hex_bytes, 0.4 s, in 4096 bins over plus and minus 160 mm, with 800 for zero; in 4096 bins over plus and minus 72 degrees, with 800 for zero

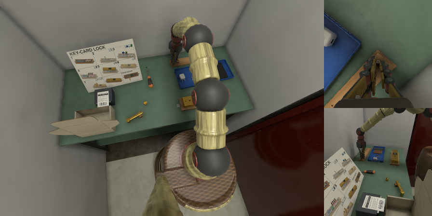R 97 897 782, 0 100 0, -83 0 56, 7. Base. Camera 939, 0 92 38, 100 0 0

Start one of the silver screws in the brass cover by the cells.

8017F8760800800800FF7800800800
